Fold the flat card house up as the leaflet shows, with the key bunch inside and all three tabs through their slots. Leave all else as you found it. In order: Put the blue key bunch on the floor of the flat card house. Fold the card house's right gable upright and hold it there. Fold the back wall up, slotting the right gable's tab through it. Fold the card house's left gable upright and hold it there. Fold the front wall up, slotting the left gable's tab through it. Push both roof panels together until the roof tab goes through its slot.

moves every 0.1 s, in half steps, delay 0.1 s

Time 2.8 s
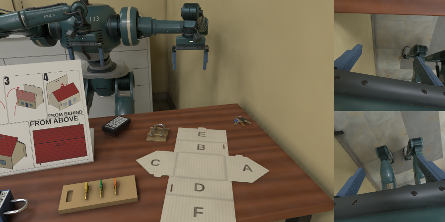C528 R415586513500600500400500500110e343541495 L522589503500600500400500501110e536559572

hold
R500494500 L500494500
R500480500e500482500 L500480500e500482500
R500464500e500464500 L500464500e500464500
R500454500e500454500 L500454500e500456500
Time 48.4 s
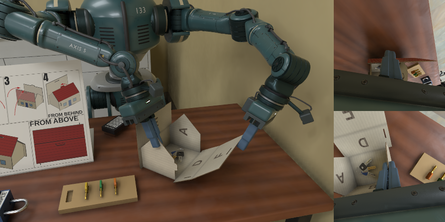C528 R494600386532592477445499417001e405525412 L545599383462592497444474421000e560538459

R504502498 L449464530515508525500e498498496
L453474528513506521500
L457492520507504516500
L450516508499502512500
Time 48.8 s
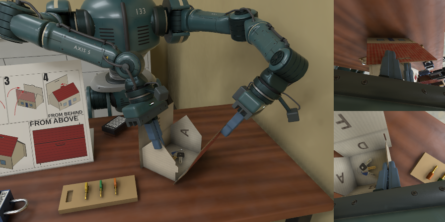C528 R495600385530593479444499417001e408526412 L535593389447585508445473421000e559538459

L444536497490500508500
L443554487488500509500
L443562481486500511500
L453560482488500509500e488534491
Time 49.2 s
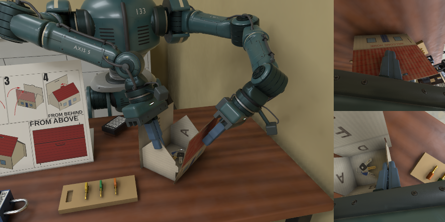C528 R495600385530593479444499417001e408526412 L523602388441581504446464424000e561543460

L467550488490498506500
L478528497
L480512507
L484502511
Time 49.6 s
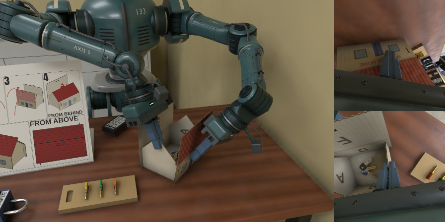C528 R495600385530593479444499417001e408526412 L516611386438578499448458426000e559549459

L486502511
L490502508
L496502502
L512502491
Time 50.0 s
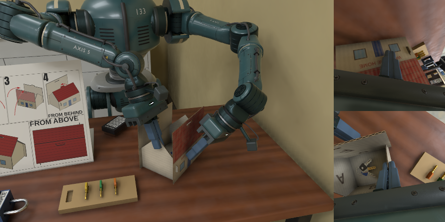C528 R494600386529593479445499417001e408526412 L514611388438579498448458425000e561548460

L525500483
L521500487
L508500496
hold
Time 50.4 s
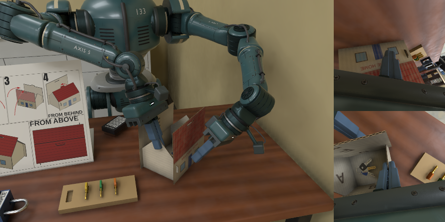C528 R495600385530593479444499417001e408526412 L517611385438578499448458426000e558550459

hold
R500500500500500500519
hold
hold
hold
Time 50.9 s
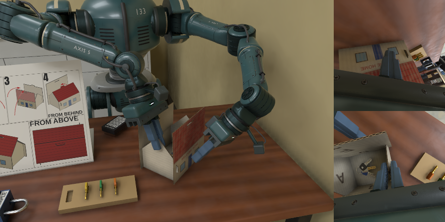C528 R495600385530593479444499417012e408527412 L518611385438578499448458426000e558550459

R500494500
R502454500
R500414502
R485402519508500494500e464456510
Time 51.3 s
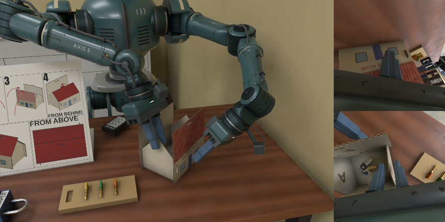C528 R495597385530593479444499417020e407525412 L518611385438578499448458426000e558550459

R466418540518500489480e436466509 L500496500
R447444559521500485500e410484508 L500478504506500496500
R437472571525500483500e400504509 L504456510512500491500
R455512574527498481500e420524506 L505444514516502489500
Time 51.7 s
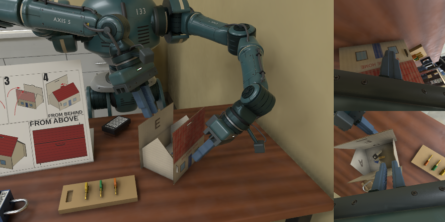C528 R488579393536592488444511418007e395518414 L518609385439579500448460425000e558548458

R487550569527498481500 L505444514516502489500
R521578555525500483500 L507444512516500489500
R542582536523500485500 L503450514516500489500
R545554510516500491500 L483470521e500466502
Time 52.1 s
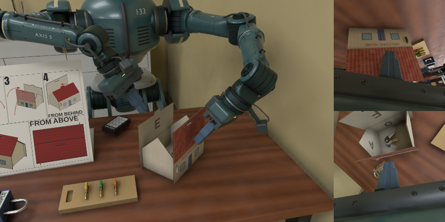C528 R484587407549587506448535422000e384526414 L519597388446583509445473421000e557540457

R539522486506500496500 L467492528e515476511
R535506478 L471502523
R529512481 L483502513
R525520481 L488504507
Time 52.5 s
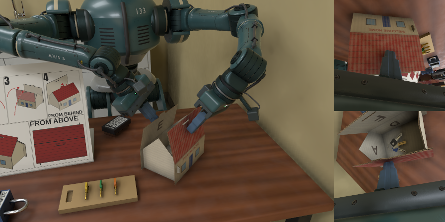C528 R493595407553584512450542424000e391533411 L514593393448585512445477420000e559535459

R521526485 L490504504
R512520491 L486508509
L482512511
R500508498 L482514511
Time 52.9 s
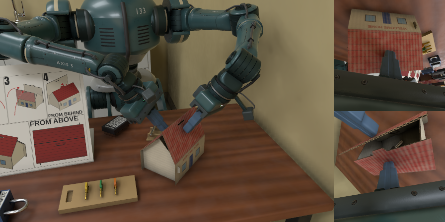C528 R498598404553584512450542424000e396536410 L512594395448584512445477420000e560535460

L486514511
L488512509502500500500
L492510506
L494508504
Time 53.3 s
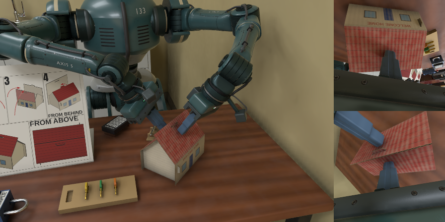C528 R498598404553584512450542424000e396536410 L509597397448585512445477420000e560536460

hold
hold
R477488513 L518488489
R453466526500500502540 L539470476502502500540
R443448525500500500540e443464513 L551456470500500500540
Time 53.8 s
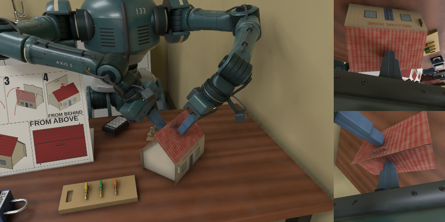C528 R496597405553584512450542424000e394536411 L510596396448584513444478420000e560536460

R443442519500500500540e439466517 L551454474498500500540
R443444515500500500540e437468521 L553454475498500500539
R447448513500500500532 L549456480500500500500
R466468506 L529472489
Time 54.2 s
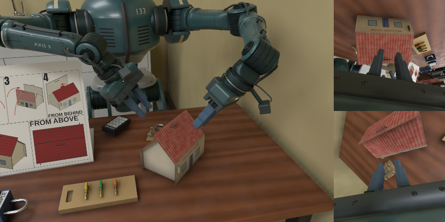C528 R483585409553584511450542424027e380528414 L521586390448584512444477420029e557534458

R488490503
R500500500
hold
hold
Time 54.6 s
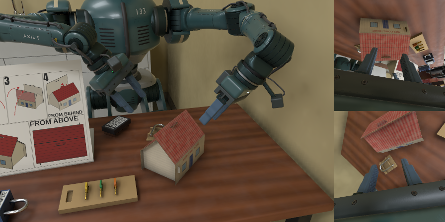C528 R479581410553584511450542424050e376527416 L525583389448584513444478420050e556533457

hold
L502502500
hold
hold
hold
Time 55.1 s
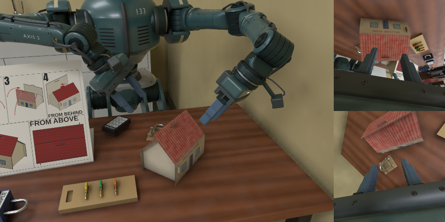C528 R479581410553584511450542424050e376527416 L525583389448584512444478420050e556533457

hold
hold
hold
hold
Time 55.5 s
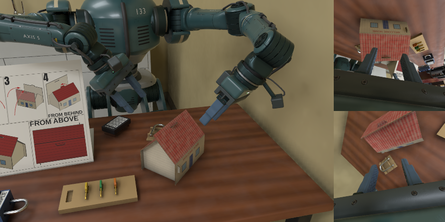C528 R479581410553584511450542424050e376527416 L525583389448584512445478420050e556533457

hold
hold
hold
hold
